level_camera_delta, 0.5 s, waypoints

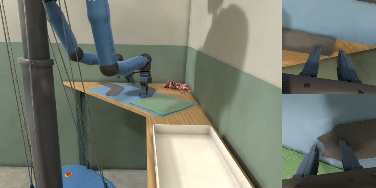R 30 422 1435, 0 100 0, 21 0 98, 45. L -67 416 1774, 43 82 38, -67 0 74, 37. Base. Camera 1241, 1 28 96, 100 -2 0

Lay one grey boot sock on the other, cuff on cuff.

R501508506499499500477 L503508497500500500483 B500500500
